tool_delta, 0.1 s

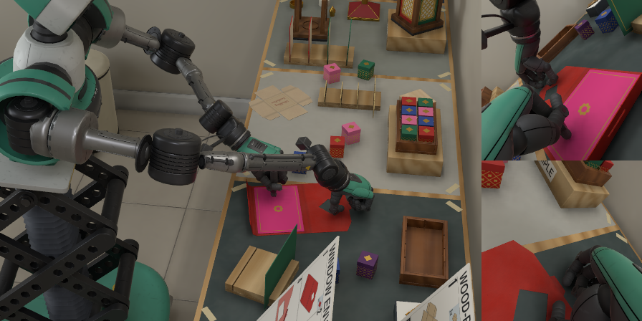R 223 1265 1377, -6 100 2, 88 4 47, 11, tips 18 28 106, 17 66 108, 6 44 75, -10 41 66, -22 39 59. L 49 1248 1429, 23 97 -12, -87 26 42, 0, tips 36 -82 88, 17 -49 125, 6 -44 74, -10 -40 66, -22 -38 60. Base. Camera 1262, -1 63 78, 100 2 0

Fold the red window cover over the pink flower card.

R500499502500500500501t499499500i500500501m500500499r500500499l500500499 L499505512497499500500t499499499i501504499m500500500r500500500l500500500 B500500500
